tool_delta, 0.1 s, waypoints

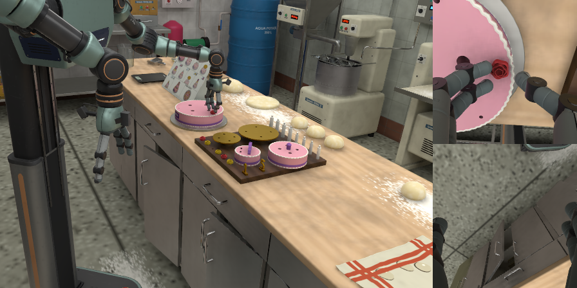R -222 460 875, 0 100 0, 22 0 98, 126, tips 0 -75 146, 12 74 147, -12 74 147. L 24 628 1778, -1 100 2, 48 2 -88, 24, tips 0 20 145, 12 -22 146, -12 -21 146. Base. Camera 727, 2 41 91, 100 -6 0

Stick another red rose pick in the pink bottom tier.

R500500500500500500500 L473568473501500499502t500501500i500500501m500500500 B500500500
